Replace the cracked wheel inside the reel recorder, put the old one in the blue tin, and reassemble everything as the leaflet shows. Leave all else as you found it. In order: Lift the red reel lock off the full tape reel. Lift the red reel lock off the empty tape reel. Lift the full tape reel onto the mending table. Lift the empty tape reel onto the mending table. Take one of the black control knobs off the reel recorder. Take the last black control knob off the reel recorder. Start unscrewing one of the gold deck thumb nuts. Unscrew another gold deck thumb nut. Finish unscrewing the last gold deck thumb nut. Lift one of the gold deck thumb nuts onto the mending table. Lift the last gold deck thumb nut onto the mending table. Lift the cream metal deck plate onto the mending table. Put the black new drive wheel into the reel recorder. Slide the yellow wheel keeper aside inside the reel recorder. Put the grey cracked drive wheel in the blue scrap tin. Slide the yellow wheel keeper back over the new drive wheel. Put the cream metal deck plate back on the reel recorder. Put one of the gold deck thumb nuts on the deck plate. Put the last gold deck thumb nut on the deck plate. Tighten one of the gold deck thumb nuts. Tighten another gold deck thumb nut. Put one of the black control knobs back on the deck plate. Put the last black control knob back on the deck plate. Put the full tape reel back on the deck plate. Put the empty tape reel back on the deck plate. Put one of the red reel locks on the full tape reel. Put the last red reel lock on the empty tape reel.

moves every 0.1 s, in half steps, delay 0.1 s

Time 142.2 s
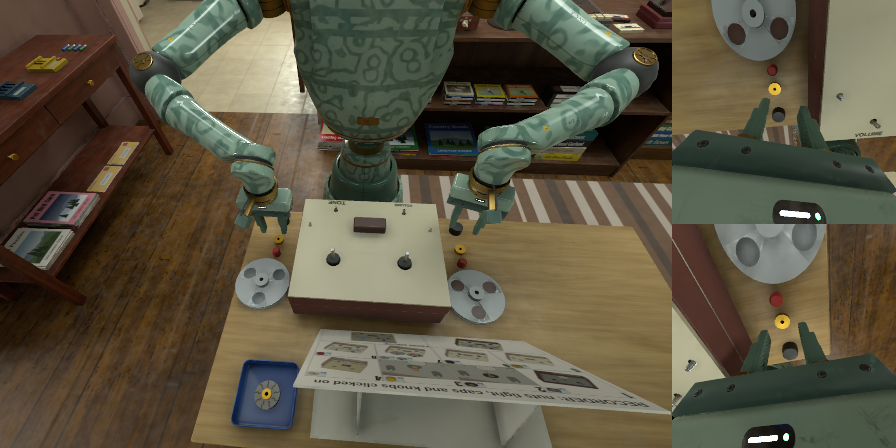C553 R460657360500600500400500507040e406581405 L571647352500600500405500532040e631578390

R504510503 L520558499500464500500
R502508502 L512554500500468500500
R502504500 L504540501500476500500
L500520500500488500500
hold
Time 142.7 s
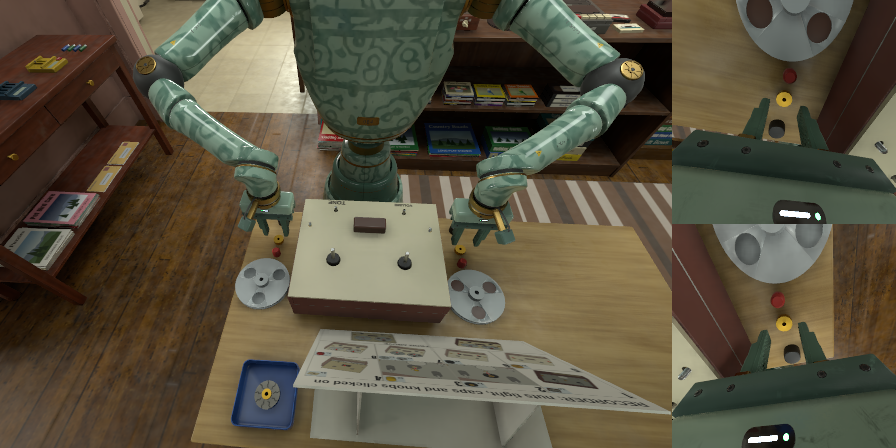C553 R460658360500600500400500507040e407582404 L574659352500600500400500507040e630583392

hold
L500498502498500500500
hold
R500504500 L500504502500500500500
R498518500 L500518500
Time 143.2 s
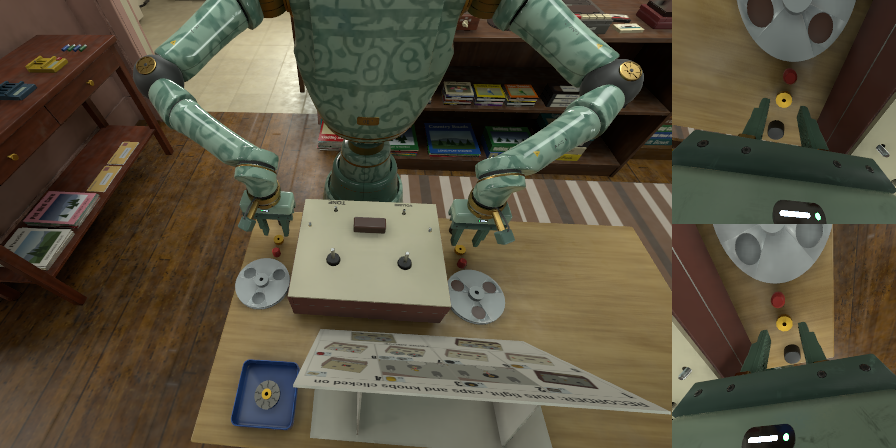C553 R460659360500600500400500507040e407582404 L574659352500600500400500507040e630583392

R498532500498500500500 L500530500
R500536502 L500534502
R500530502 L500532502
R500520500 L500520500
R500510500 L500510500
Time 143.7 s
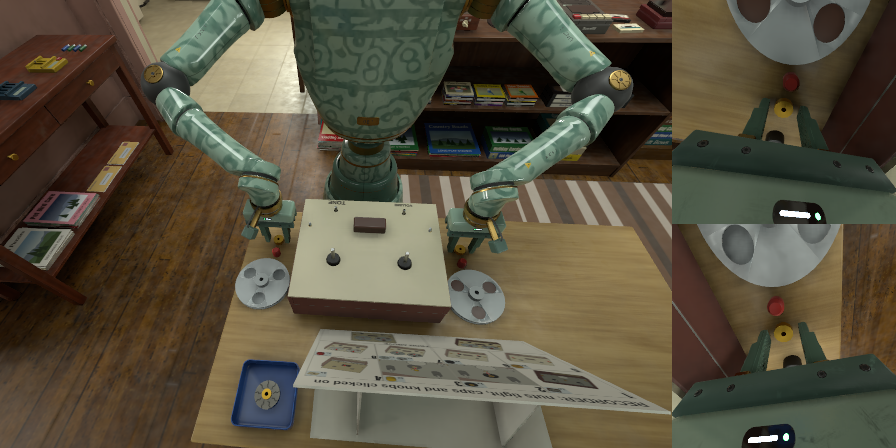C553 R460667360500600500400500507040e408586405 L574668352500600500400500507040e628588393

hold
L500500502
R500500500500500500470 L502500502500500500470
hold
L500498500
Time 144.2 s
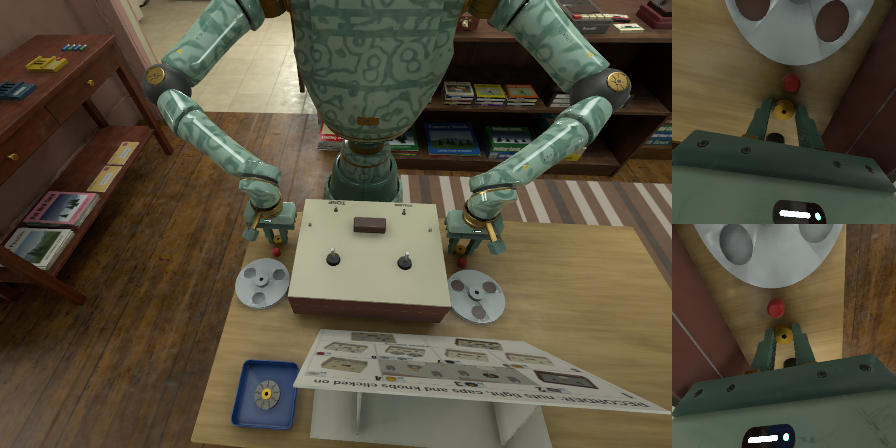C553 R460667360500600500400500507023e409586405 L574668352500600500400500507025e628588393

hold
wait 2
R500480502 L500480502
R500456502 L500456502
R506430501 L496430501
R512410498 L489412502
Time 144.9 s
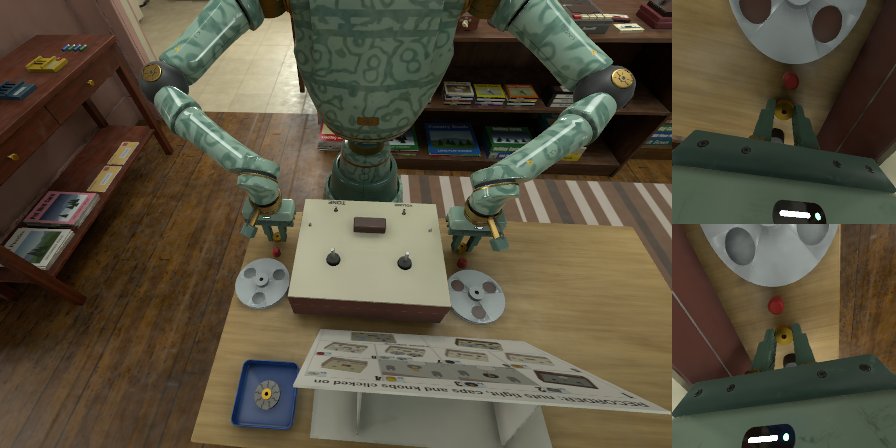C553 R460661360500600499400500507023e406582405 L573662352500600500400500507024e630584392

R521404495 L478404500500500500500
R536408494 L464408500
R556420491 L443422499
R571436487 L427438498
R576462484 L423462497
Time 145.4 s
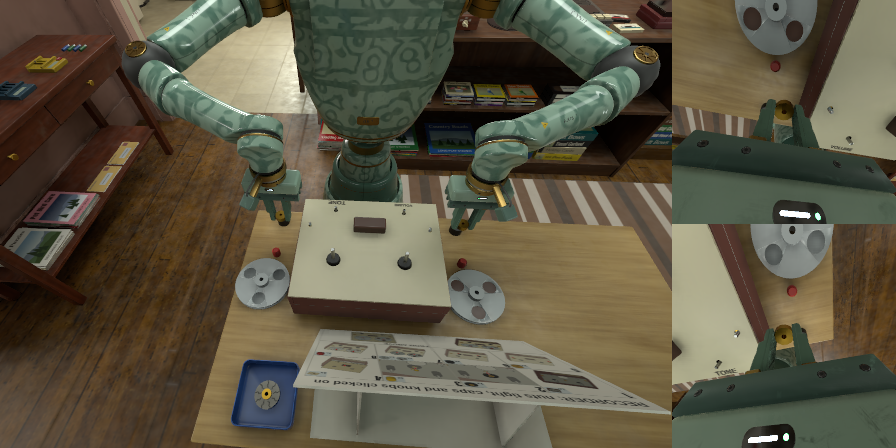C553 R470638358500600499400500507023e411571396 L563639352500600499400500507024e625574385

R571486486 L427486498
R548512492 L451512500
R521528497 L480526501
R506526501 L494526501
R500518502 L500518502
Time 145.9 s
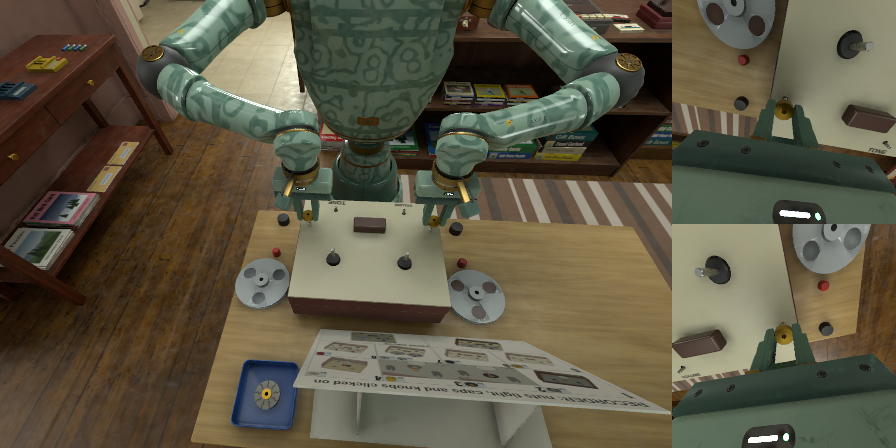C553 R483639356500600500400500507023e420573391 L550639351500600500400500507024e616576380

R498514500 L500514502
R500510500 L500510500
R500506502 L500506500
hold
R500498502
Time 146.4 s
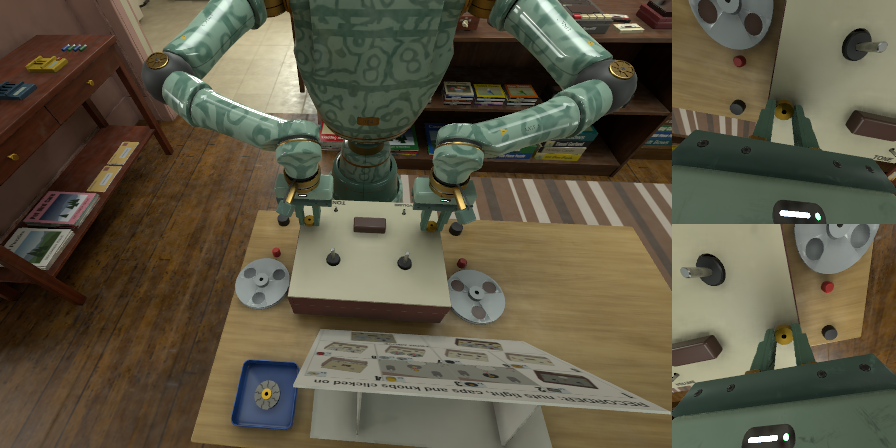C553 R483642356500600500400500507023e420575391 L550643351500600500400500507024e616578380

hold
R500498502500508500504 L500498502500508500504
R500500502500546500500 L500500500500546500500
R500500502500572500510 L500500500500588500500
R500500502500514500500 L500500500500606500500
R500498500500434500500 L500500500498610498500
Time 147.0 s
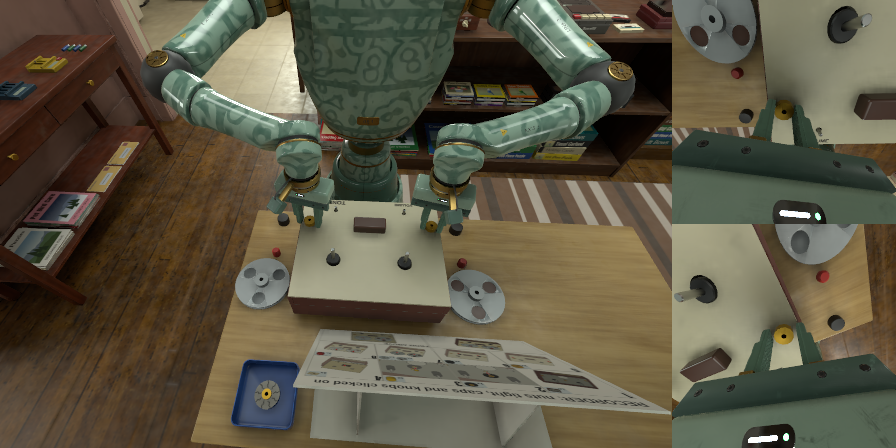C553 R483642356500600500407500537033e420574391 L550643351500600500413500550025e616579381

R500498500500396500500 L500500500498610498500
R500500502500390502500 L500500500500610498500
R500500502500390502500 L500500500498610498500
R500500500500390502500 L500500500498610500500
R500498500500390502500 L500500500500610500500
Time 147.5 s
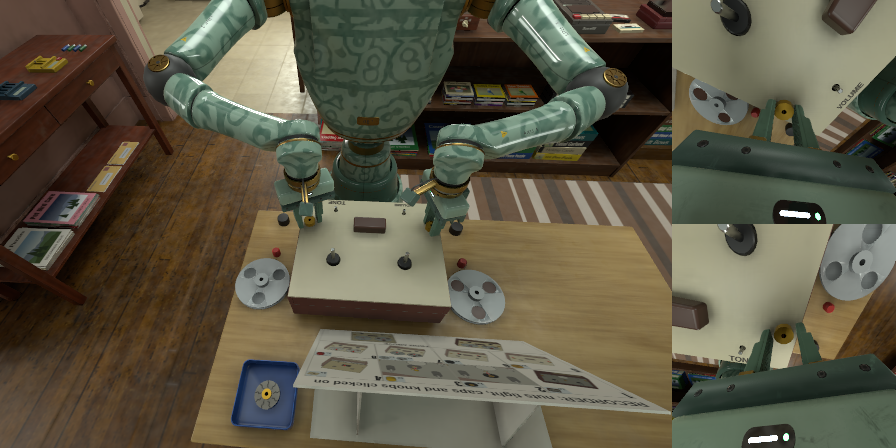C553 R483642356500600499417500445033e420577392 L550643351500600500499500600025e616582382

R500498500502390500500 L500500500498610498500e497520508
R500500502502390500500 L500500500498610498500
R500500502500390502500 L500500500500610500500
R500500502500390502500 L502500500500610500500
R502498500500390500500 L502500500498612498500
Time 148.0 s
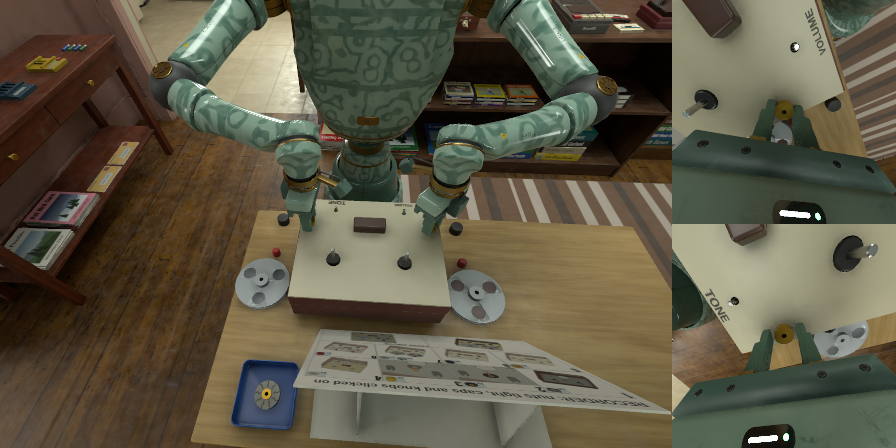C553 R483642356500600500506500400033e420581393 L550643351500600500586500551024e615587383

R500498500500390500500 L502500500498610498500
R500500500500390502500e503520507 L502500500500610498500
R500500500500390502500 L502500500500610498500
R502500500500390502500 L502500500498610498500
R502498500500390500500 L502500500498610500500
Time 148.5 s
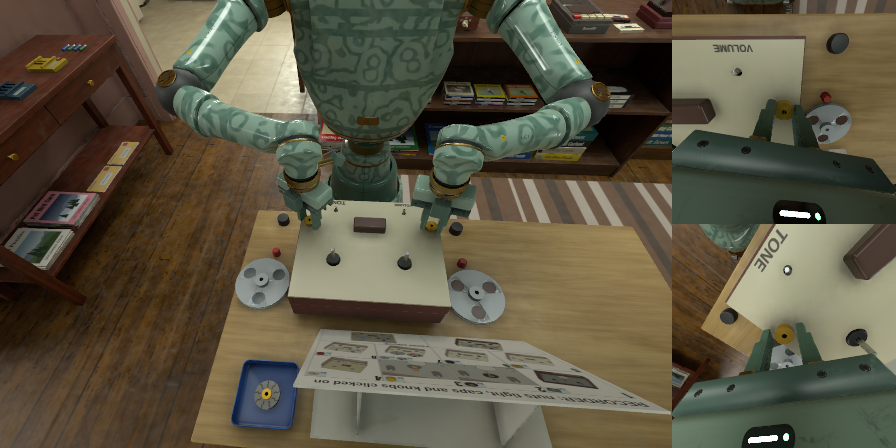C553 R483642356500600500589500455033e421585394 L550643351500600500587500451024e615590384

R500498502500390500500 L502500500498596498510
R500500502500390502500 L502500500500518498509
R500500500500390502500 L500498502500434500500e500496498
R500500500500390500500 L500498502500396502500
R500498500500390500500 L500498502500390502500
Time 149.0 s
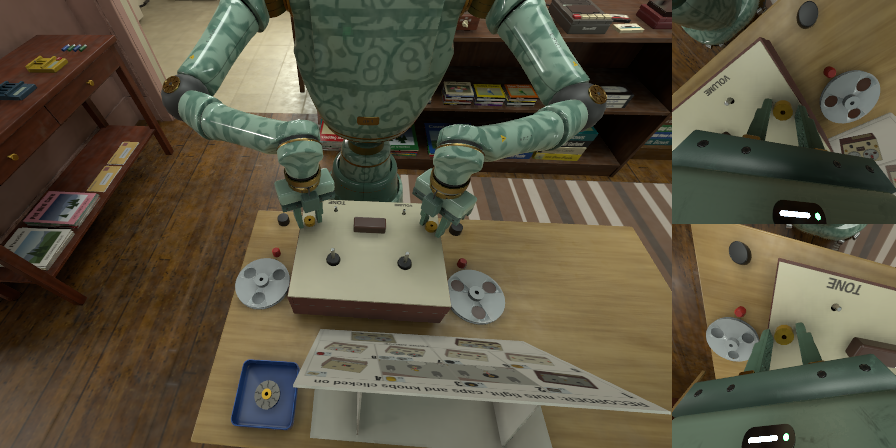C553 R483642356500600500584500555033e422588396 L550643351500600500579500438033e615590385

R502498502500390502500e507520507 L500498500500390502500
R502500502500404502484 L500500500500390500500
R500502500500482500500 L502500502502390500500
R498500500500566498500 L500498502500388502500
R500500502500604498500 L500498500500388502500
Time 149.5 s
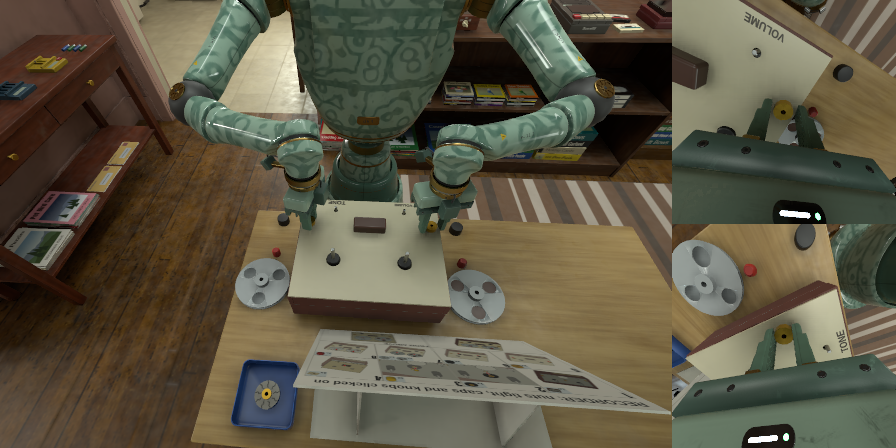C553 R483642356500600499541501591023e422590396 L550643351500600500593500537033e616586383

R500500502500610500500 L500498500500390502500
R500500502500612500500 L500500502502390500500e499494496
R500500502498612498500 L500500502502390500500
R500500500498610498500 L498498500500390502500
R500500500500610498500 L498498500500390502500
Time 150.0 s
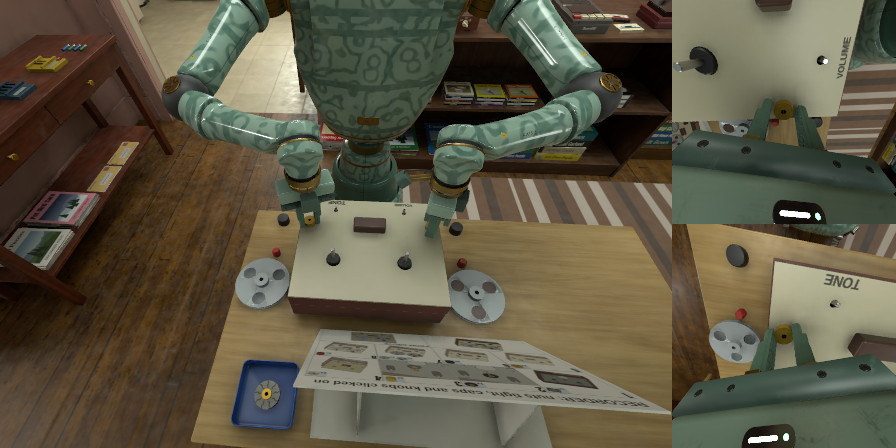C553 R483642356500600499599500511023e421586395 L550643351500600500514500599033e616583382

R500500502500610498500 L500500502500390502500
R500500502498610498500 L500498500500390500500
R500500502498610498500 L500498502502390500500
R500500502500610498500e500494498 L500498502502390502500
R500500500500610498500 L500500502500390502500
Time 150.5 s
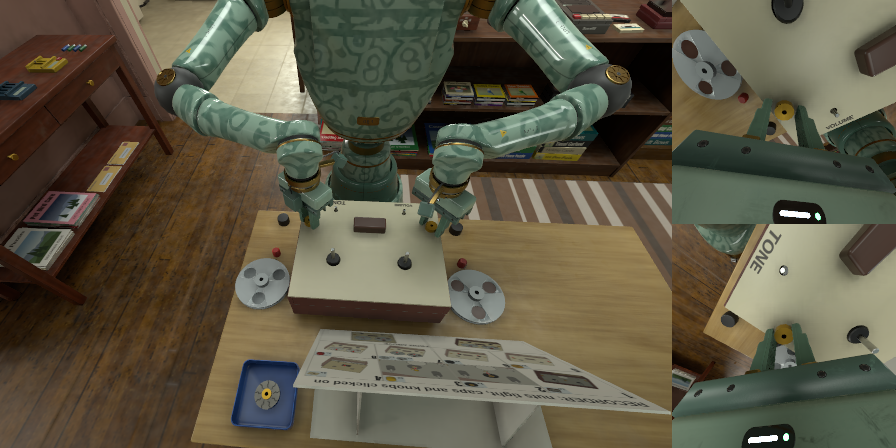C553 R483642356500600500559500420023e421582393 L550643351500600500421500562033e616579380

R500500500498610500500 L500498500500390502500
R500500502498612498500 L500498500500390502500e500494498
R500500502498612498500 L500500500502390500500
R500500502500610500500 L500498502502390502500
R500500502500610500500 L500498502500406502484
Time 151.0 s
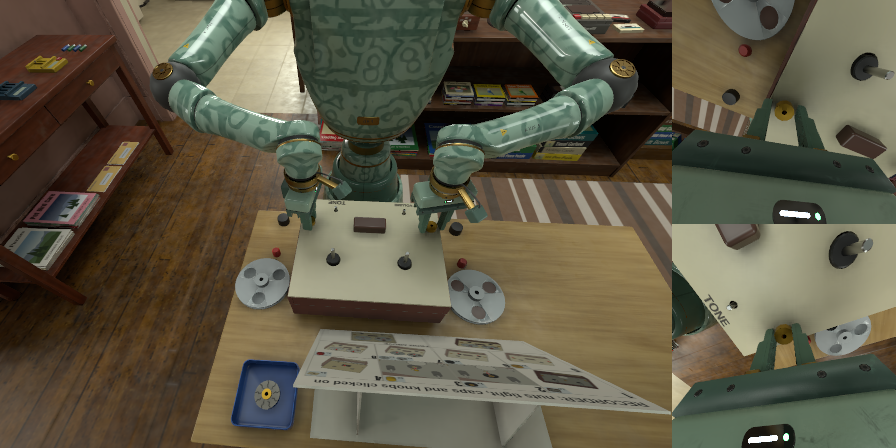C553 R483642356500600500460500409023e420579392 L550643351500600500407500463033e616576379

R500500502498610498500 L500500502500484500500
R500500502498610498500 L500500500500566498500
R500500502500610498500 L500500500498604500500
R500500502500610498500 L500500500498610500500
R500500502500610498500 L502500500500610498500
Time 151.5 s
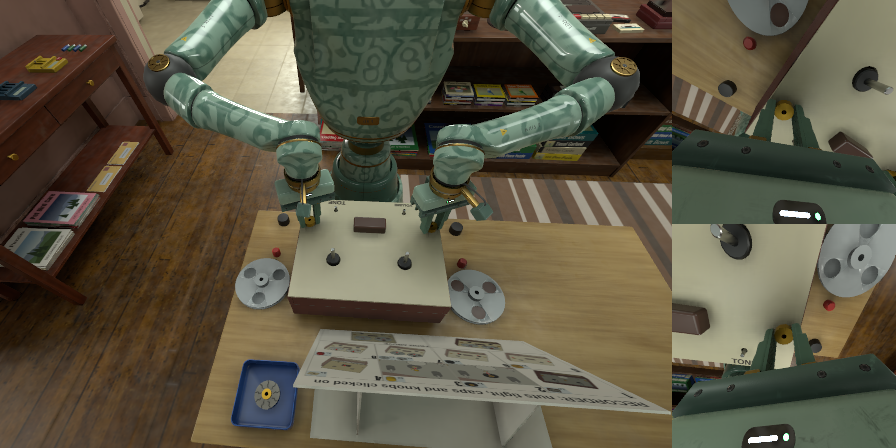C553 R483642356500600500401500489023e420574391 L550643351500600499401500489024e616577380

R500500502500594498510 L500500500500610498504
R500500502500518500500 L500500500498610498500
R500498500500436500500 L500500500498612498500
R500496500500396500500e497520508 L500500500498612498500
R500498500500388500500 L502500500498610498500
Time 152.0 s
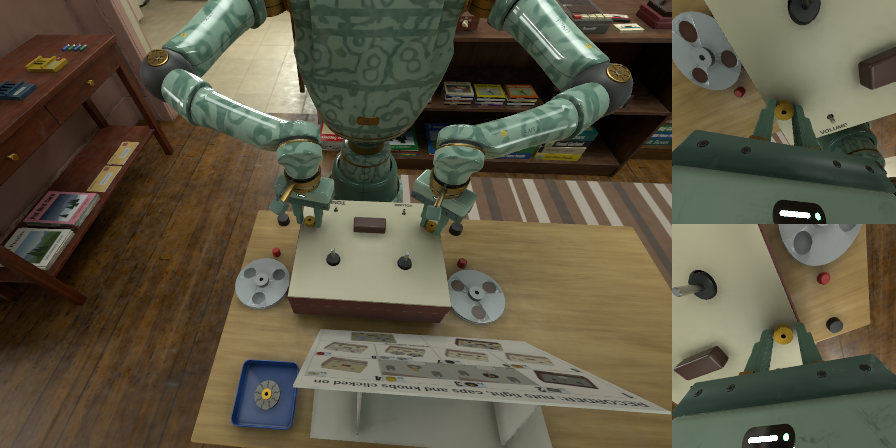C553 R483642356500600500400500505033e420575391 L550643351500600500441500581024e616580381

R500500500500390500500 L502500500498610500500
R500500500500390502500 L502500500498610500500e499520508
R502498500500390502500 L502500500498610498500
R502498502500390502500 L500500500498610498500
R500500502500390502500 L500500500498610498500
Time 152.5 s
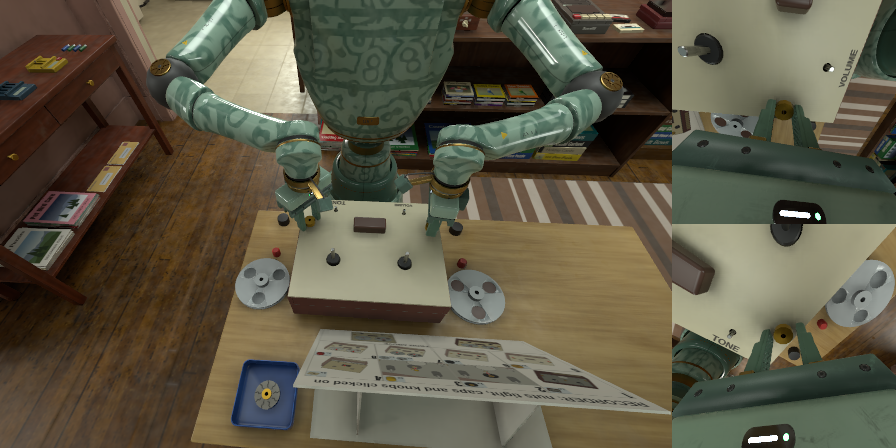C553 R483642356500600499446500416033e420579392 L550643351500600500540500592024e616584382

R500500500502390502500 L502500500498610500500
R500500500502390500500 L502500500500610500500
R500498500500390500500 L502500500500610498500
R500500502500390502500 L502500500498610498500
R502498500500390502500 L502500500498610498500
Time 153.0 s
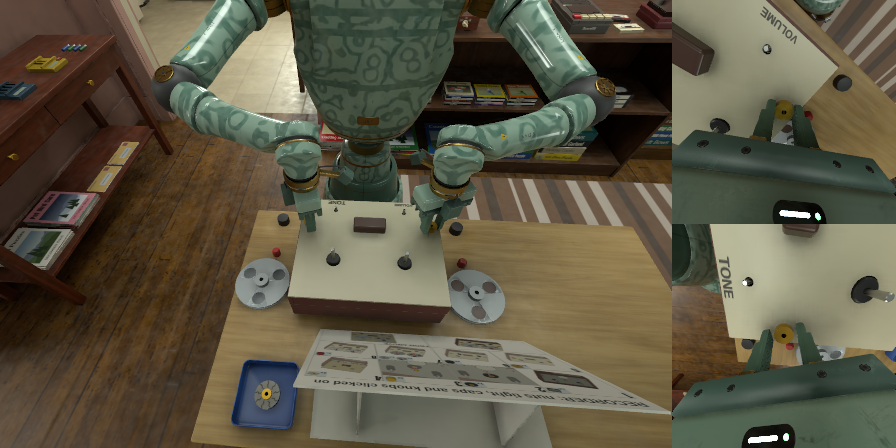C553 R483642356500600500546500411033e421582393 L550643351500600500599500512024e615587383

R502500500500390500500e503520507 L502500500500610498500
R500500500500396500500 L502500500500604498500
R500500502500436502500 L502500500498564500500
R500498502500478502500 L502500500498522500500
R502498500
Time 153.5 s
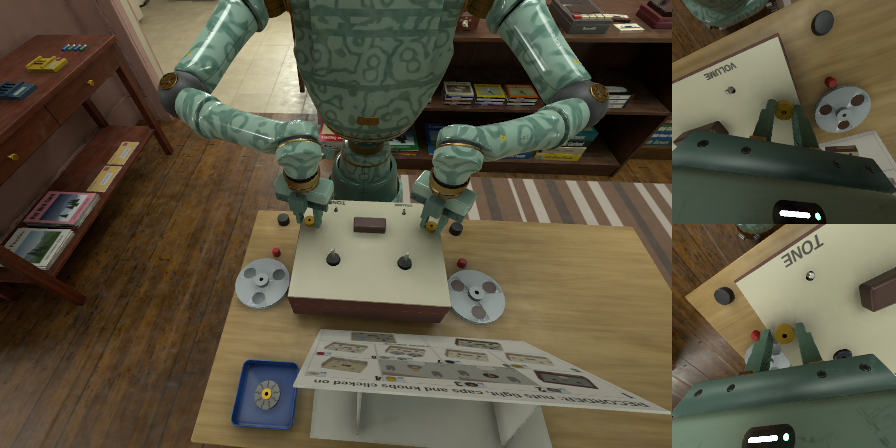C553 R483642356500600500596500472033e421585394 L550643351500600500577500436024e615590384

hold
R500500500500494500500 L502500500500506500500
R500500500500454500500 L502500500500546498500
R500500500500412500500 L502500500500572498510e495514505
R502498500500394500500 L502500500500514500509
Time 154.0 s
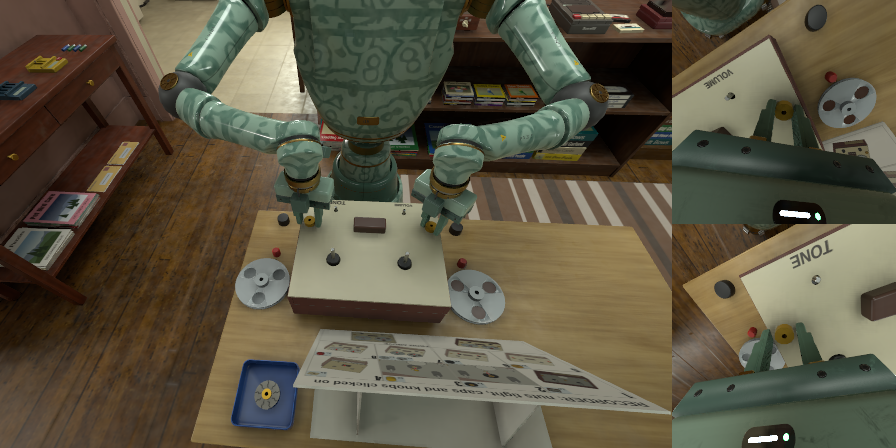C553 R483642356500600500600500496033e421586395 L550643351500600500560500420029e614591385

R502498502500390500500 L500498502500434500500
R500498502500390500500 L500496500500396500500
R498500502500390502500 L498498500500390502500
R500500500500390502500e507520507 L500500502500390502500
R502500500500404502484 L500500502500390502500
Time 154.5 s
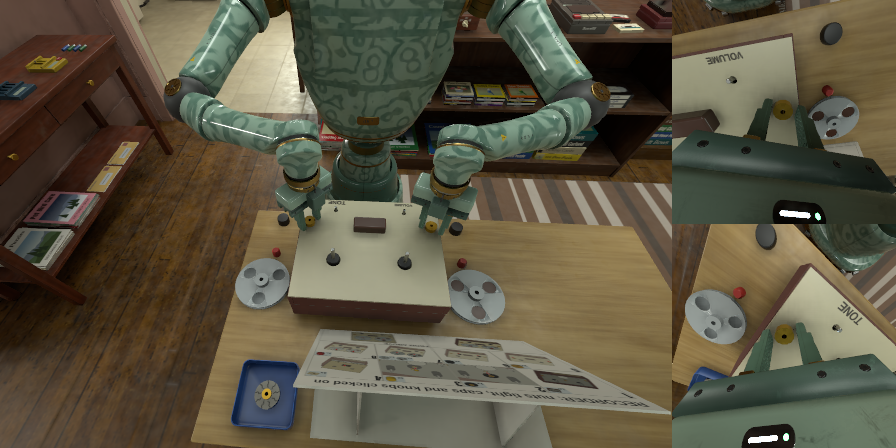C553 R483642356500600499554501584033e422590396 L550643351500600500597500475033e615588384

R500502502500482500500 L500500502500390500500
R500500502500566500500 L500498500502390500500
R500500502500604498500 L500498502502388502500e501492496
R500502502500610498500 L500498500500390502500
R500502502500610500500 L500498502500390500500
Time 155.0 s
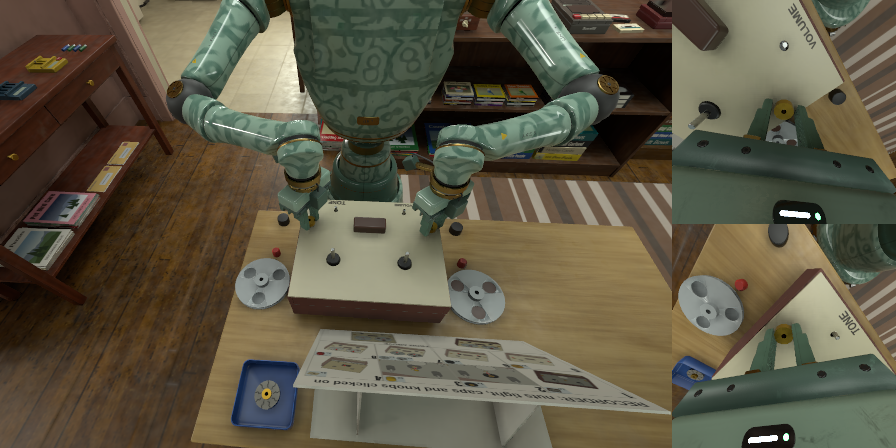C553 R483642356500600499574500567023e422589396 L550643351500600500570500572033e616585383

R500502502500612500500 L500498502500390500500
R500502502500612498500 L500500500500390502500
R500502502500610498500 L500500500500390502500
R500500502500610500500 L500498500502390502500
R500500502500610500500e498492498 L498498502502390502500
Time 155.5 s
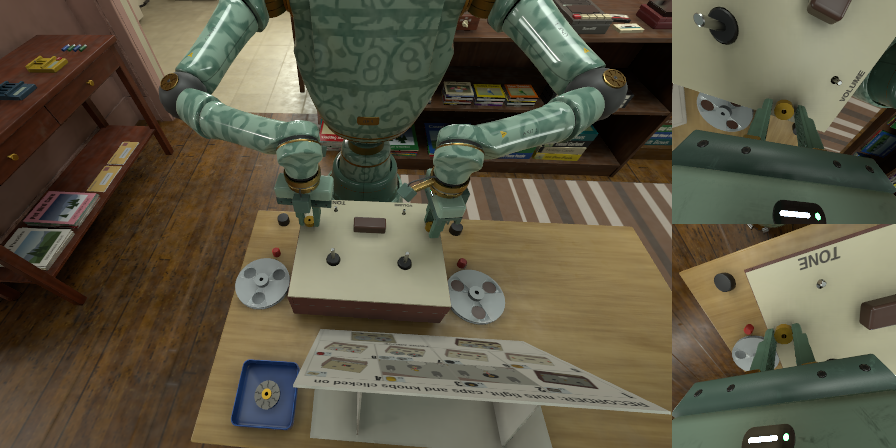C553 R483642356500600500595500469023e421584394 L550643351500600499473501596033e616581381

R500500502498610498500 L500498502500390500500
R500500502498610498500 L500498502500390500500e498494498
R500500502500610498500 L500498500500390502500
R500500502500610498500 L500500500500390502500
R500500502500610500500 L500500502502390502500
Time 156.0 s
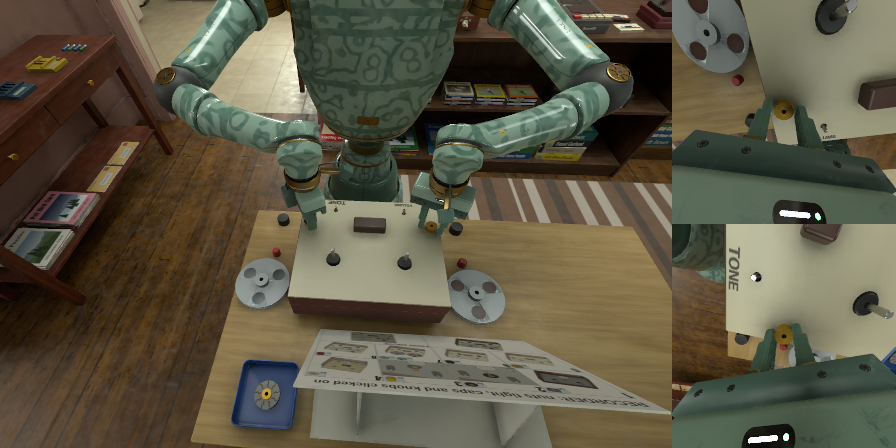C553 R483642356500600500521500402023e420581393 L550643351500600499403501525033e616578380

R500500502500610500500 L500498502502390502500
R500500500498610498500 L500498500500390502500
R500500500498612498500 L500498500500404500485
R500500500498610500500 L500500502500482500500
R500500500498610500500 L500500502500566500500
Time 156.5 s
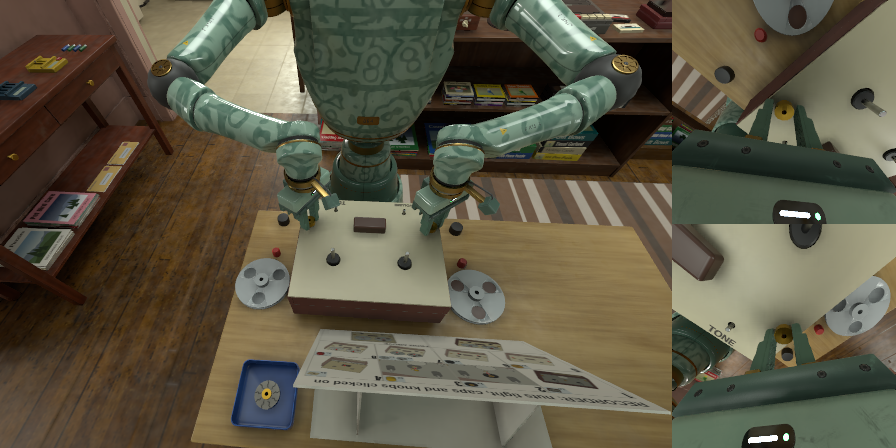C553 R483642356500600500426500433023e420577392 L550643351500600500421500438024e616575379

R500500500498610498500 L500500502500604500500
R500500500498610498500 L500500500500610498500
R500500500498610500500e500494498 L500500500500612498500
R500500500500596500510 L500500500498612498500
R500500500500518500500 L502500500498610498500
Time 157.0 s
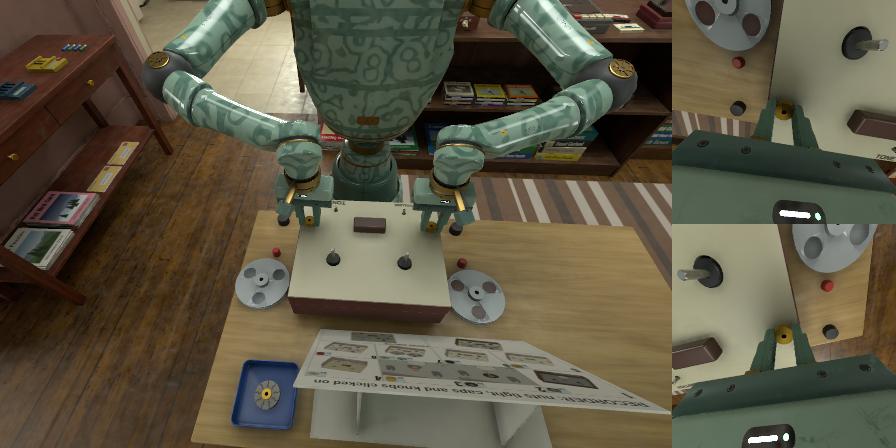C553 R483642356500600500404500528026e420574391 L550643351500600500405500530023e616578380

R500498500498434500500 L502500500498610498500
R500498502500396500500 L502500500498610498500
R500498502500390500500 L500500500498610498500e497520506
R502500502500390500500 L500500500498610498500
R500498500500390502500 L500500500498610498500
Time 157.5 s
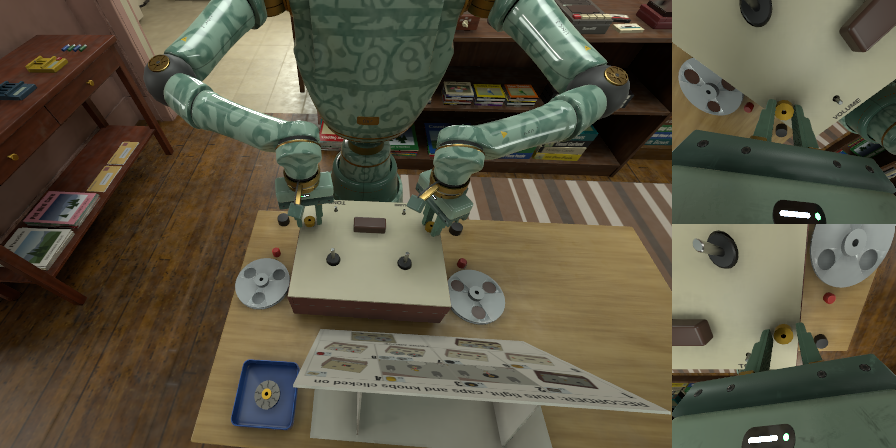C553 R483642356500600500407500463033e420577392 L550643351500600500478500598023e616582382

R500498500500390502500 L502500500498610498500
R500500500500390502500 L502500500498610500500
R500500502500390502500 L502502500498612500500
R502500502500390502500 L502502500498612498500
R502500500500390502500 L502500500498610500500
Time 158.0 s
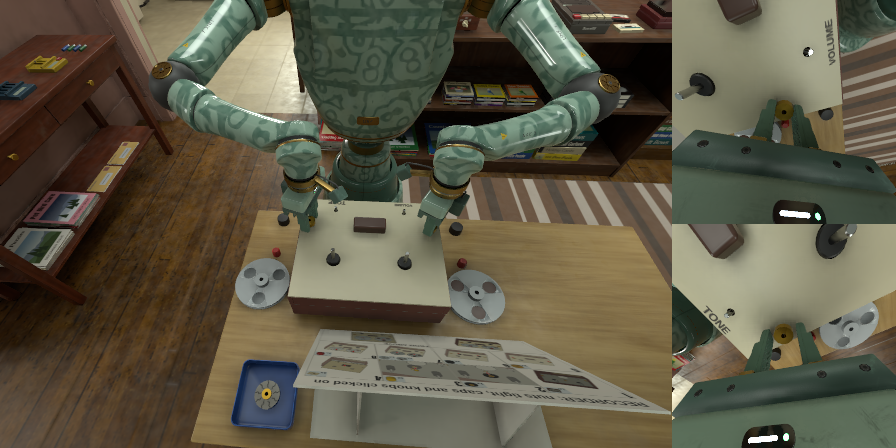C553 R483642356500600499485499401033e420581393 L550643351500600500574500567023e615585383

R500498500502390502500 L502500500498610500500
R500498500502390502500e503520507 L502500500498610500500
R502498500500390500500 L502502500498610498500
R500500502500390500500 L502502500498610498500
R500500500500390502500 L502502500498610498500
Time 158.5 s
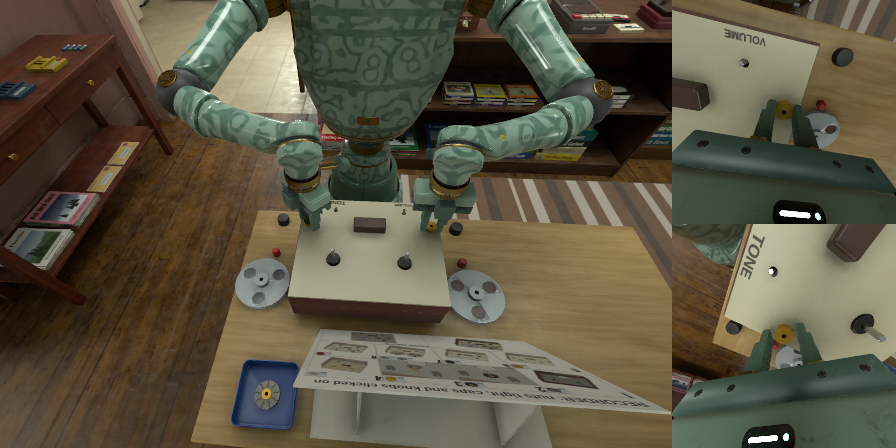C553 R483642356500600500578500438033e421585394 L550643351500600500595500470023e615588384

R500500500500390502500 L502502500498610498500
R502500500500388500500 L502500500498596498510e497518508
R500500502500390500500 L502500500498518500500
R500498502500390502500 L500500502500434500500
R500498500500390502500 L500498500500396500500
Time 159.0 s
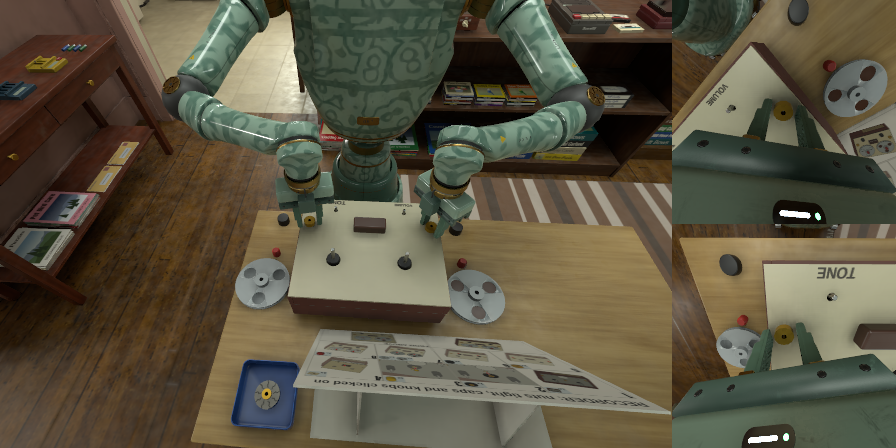C553 R483642356500600499593500536033e422588396 L550643351500600500564500423033e615590385

R500500500502390500500 L500498500500390502500
R500500500502390500500 L500498502500388502500
R502500502500404502484 L500498502500388500500
R502500502498482500500e503510505 L500498502500390500500
R500500502500566498500 L500498500500390502500
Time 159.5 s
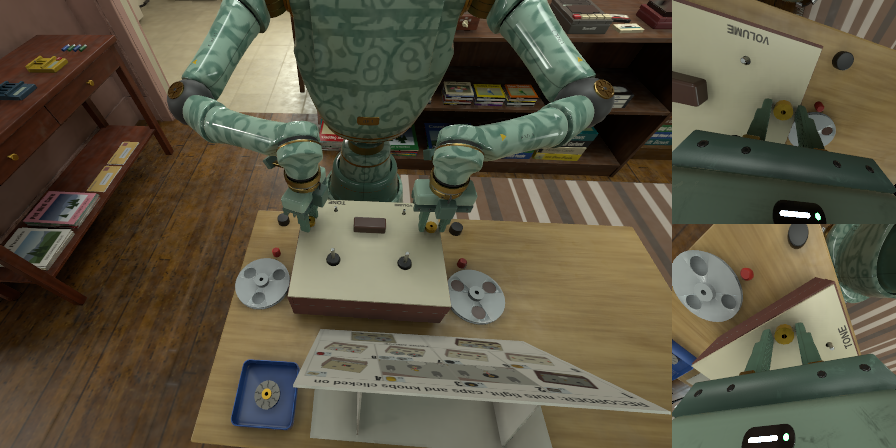C553 R483642356500600499528501596023e423591397 L550643351500600499598500517033e615586383

R500500502500604500500 L500500500500390502500
R500500502500612500500 L500500502502390502500e500494498
R500500502498612498500 L500498502502390502500
R500500502498610500500 L500498502500390500500
R500500502500610500500 L500498500500390500500
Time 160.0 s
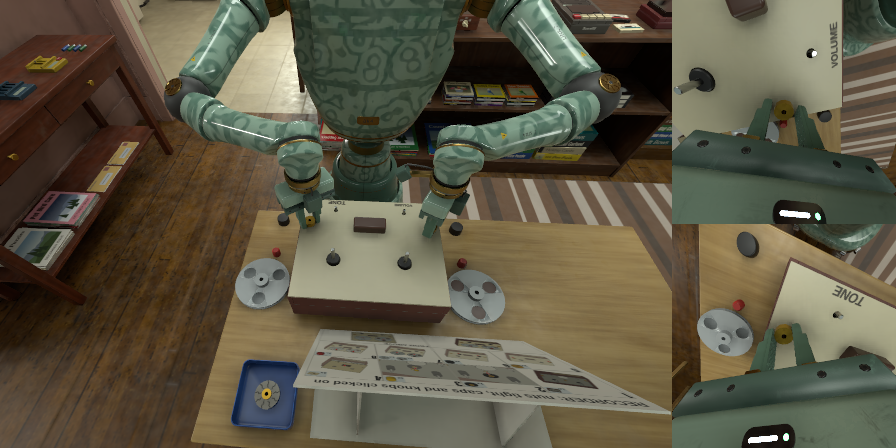C553 R483642356500600499595500531023e422587395 L550643351500600500534500594033e616583382

R500500502500610498500 L500498500500390502500
R500500502498610498500 L500500502500390502500
R500500502498602498500 L500498502502398502500
R500500502500564500500 L500498502502436500500
R500500502500522500500 L500498500500478500500
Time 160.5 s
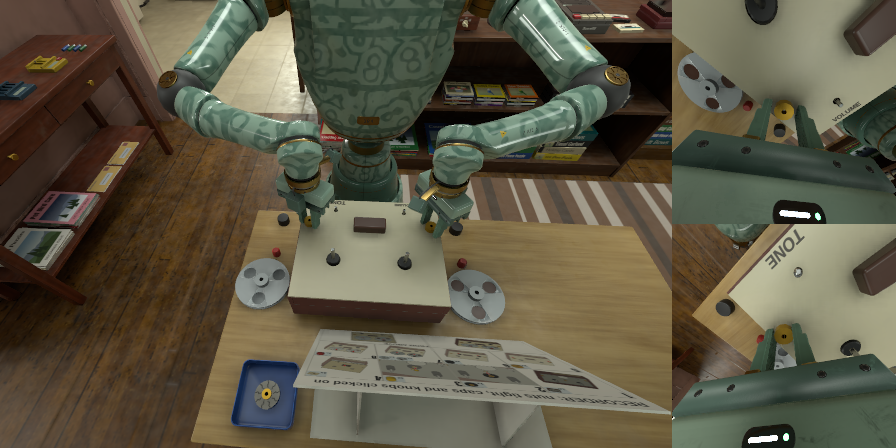C553 R483642356500600499579500439023e421584394 L550643351500600500441500581033e616580381

hold
R500500502500500500500
L500500502
hold
hold
R500500502500546500500e500502500 L500498502500454500500
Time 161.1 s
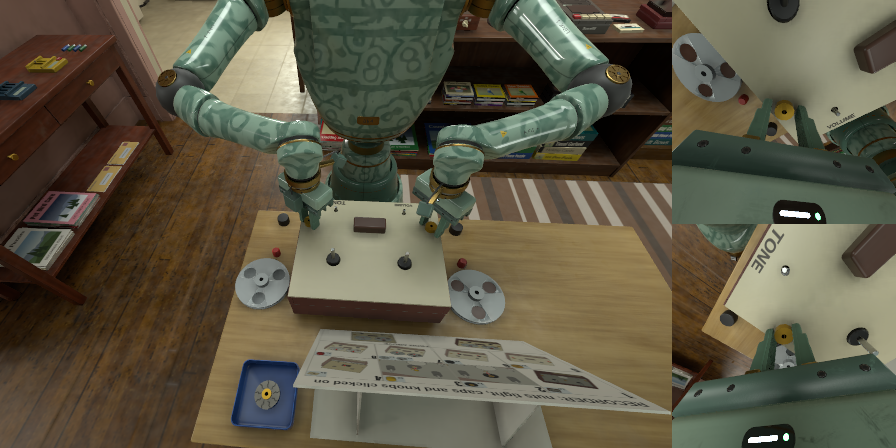C553 R483642356500600499576500435023e421584394 L550643351500600500438500579033e616580381

R500500502500592498500 L500498502500406500500
R500500502500610498500 L500498500500390502500
R500500502498610498500 L500498500500390502500
R500500502498610498500 L500500502502390502500e500494498
R500500502500610498500 L500500502502390502500
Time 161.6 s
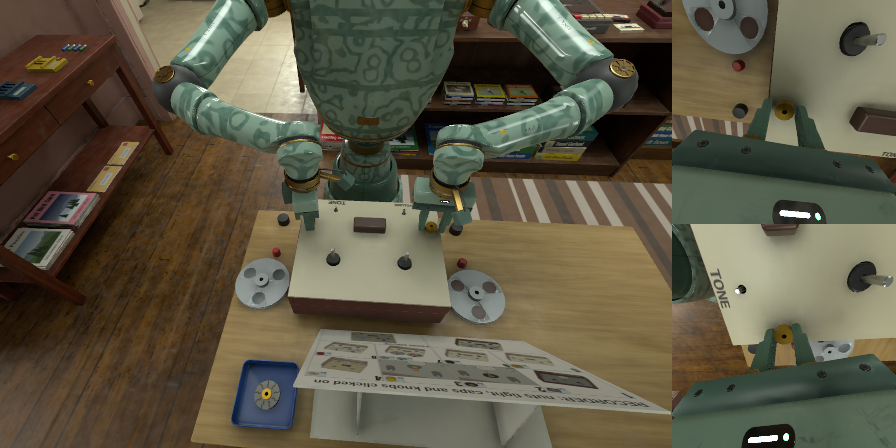C553 R483642356500600499490499400023e420581393 L550643351500600500400500494033e616577380

R500500502500610500500 L500498500500390500500
R500500502500612500500 L500498500500406500484
R500500502498612498500 L498500502500482500500
R500500502498610498500 L500500502500564500500
R500500502500610498500 L500500502500604500500
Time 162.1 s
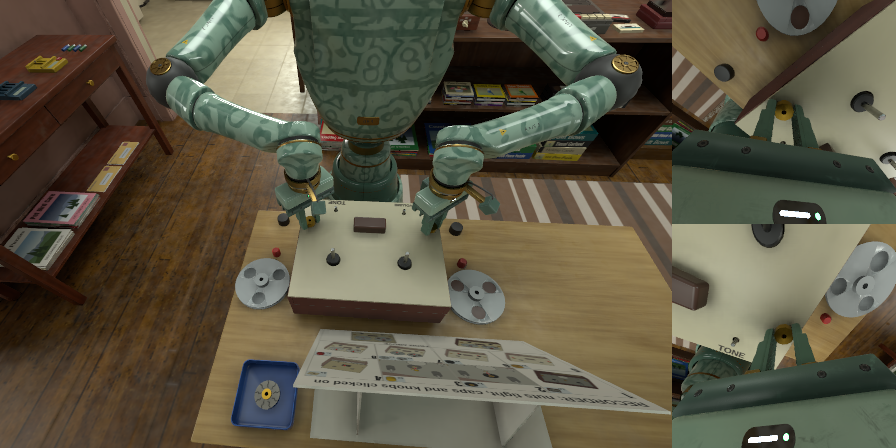C553 R483642356500600499409500459023e420577392 L550643351500600500409500458023e616576379

R500500502500594498510 L500500502500612500500
R500500502500518500500 L500500502498612498500
R500498500500434500500 L500500502498610498500
R500496500500396500500e499520508 L500500502500610498500
R500498502500390500500 L502500502500610498500
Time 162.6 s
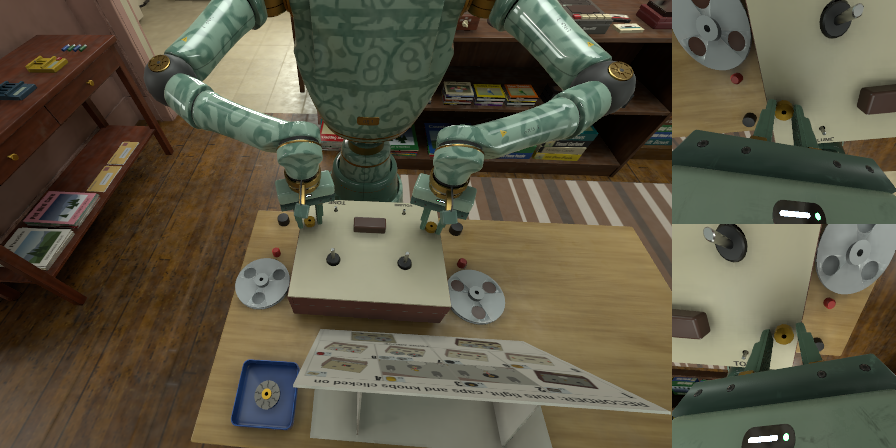C553 R483642356500600499411500454033e420577392 L550643351500600500419500558023e616579380

R500500502500390500500 L502500500498610498500
R500500500500390502500 L502500500498610498500e499520506
R502498500500390502500 L502500500498610498500
R502498500500390502500 L502500500498610498500
R500498500500390502500 L502500500498610498500
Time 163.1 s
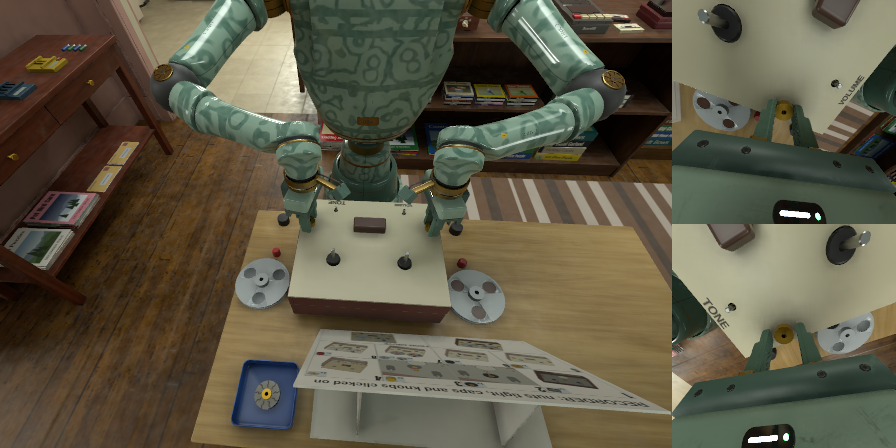C553 R483642356500600499495499400033e420581393 L550643351500600501509500600023e616583382

R500500502500390502500 L502500500498610498500
R500500500500390500500 L502500500498610498500
R500500500502388502500 L502500500498612498500
R500500502500390502500 L502500500498612500500
R502498502500390500500e503518509 L502500500498610500500
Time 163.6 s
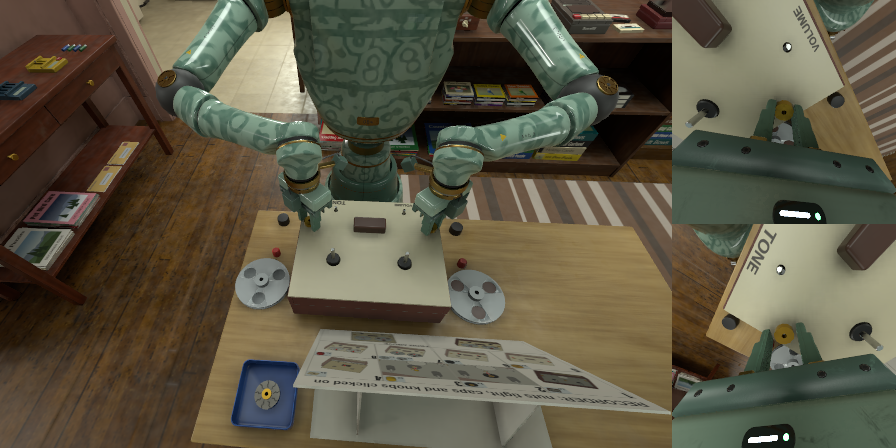C553 R483642356500600500584500446033e421584394 L550643351500600501591500541023e615586383

R500498500500390500500 L502500500498610500500
R500500500500390502500 L502500500498610500500
R502500502500390502500 L502500500498610500500
R502498500500390502500 L502500500498594500510
R502498500500390500500 L502500500498518500500
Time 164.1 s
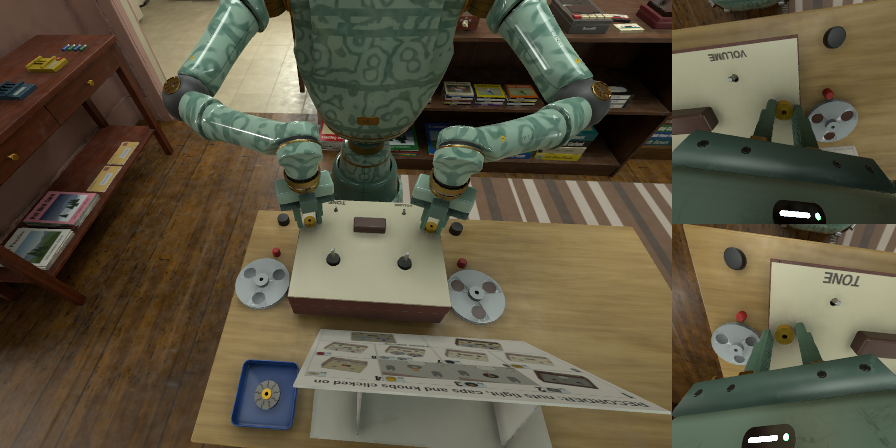C553 R483642356500600499589500546033e422588396 L550643351500600501584500446023e615589384

R500500502500404500484 L502498500498434500500
R500500502500482500500 L500498500500396500500e501494496
R500502500500566500500 L500498502500390502500
R500502502500604500500e498494498 L498498502500390502500
R500502502500612500500 L500498500500390500500
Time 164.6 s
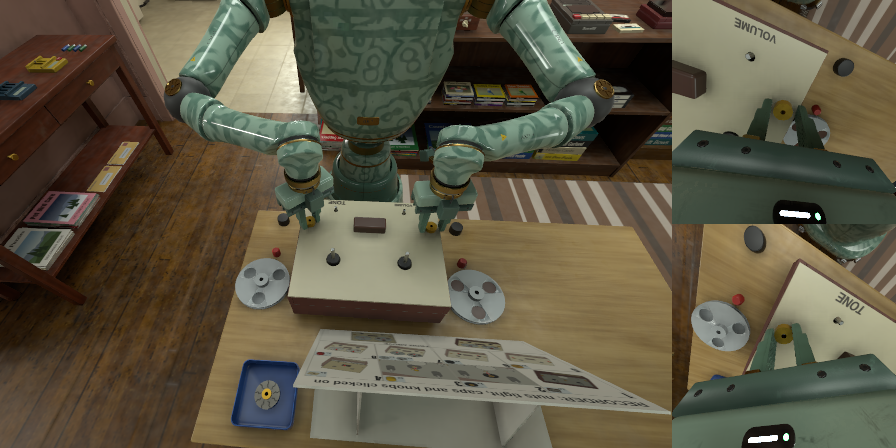C553 R483642356500600499591500542023e422588395 L550643351500600499596500527033e616587383

R500502502500612498500 L500500500502390500500
R500502502498612498500 L500500500500390502500
R500502502498612498500 L500500502500390502500
R500502502500612498500 L500498502500390500500
R500502502500612498500 L498498500502390500500
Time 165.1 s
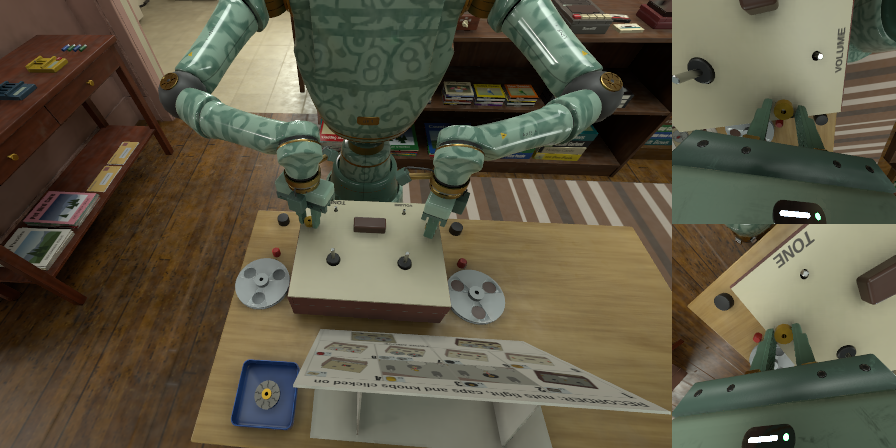C553 R483642356500600499581500442023e421585394 L550643351500600499525501597033e616583382

R500502502500610498500 L498498502502390502500
R500502502500610498500 L500498502500390502500e502494498
R500502502498612498500 L502500500500390500500
R500502502498612498500 L500500500500390502500
R500502502500612498500 L498498500500390502500
